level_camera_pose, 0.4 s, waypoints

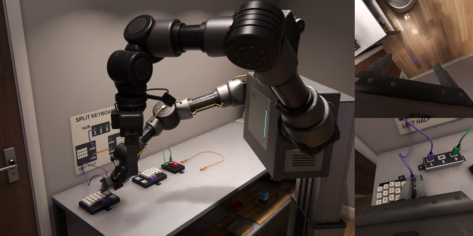R -327 754 1351, -56 64 52, 68 0 73, 12. L -100 322 705, 0 100 0, 8 0 -100, 110. Base. Camera 816, 0 30 95, 100 0 0
R418689588444564552568500573012 L475580426500600500508500400110 B500500500

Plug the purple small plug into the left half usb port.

R419691588444564552568500573000
